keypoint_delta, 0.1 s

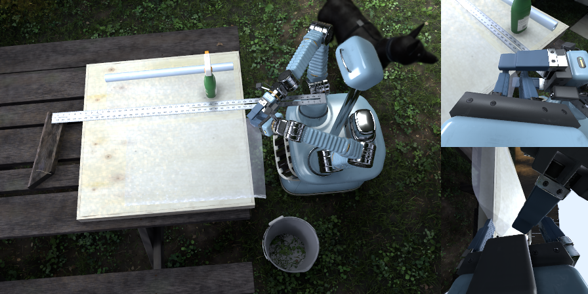R 58 1564 775, -69 22 -69, -15 -98 -16, 94. L 69 1543 769, -62 57 53, 71 11 70, 24. Camera 2429, -5 92 39, 100 5 0

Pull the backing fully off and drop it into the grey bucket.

R500500500500504501500496499 L496502507497501496497498496
